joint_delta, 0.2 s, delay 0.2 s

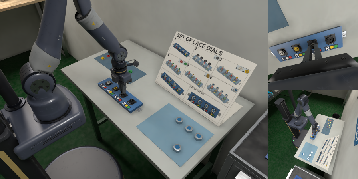R joints 9 38 112 1 30 -11, 398 -55 55, 0 1 -100, 1 -100 -1, 11. Torso joints 525. Base. Camera -6 -703 710, 45 61 -65, 77 -63 -6

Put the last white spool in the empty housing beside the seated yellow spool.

R499511501500488500497 B500500500
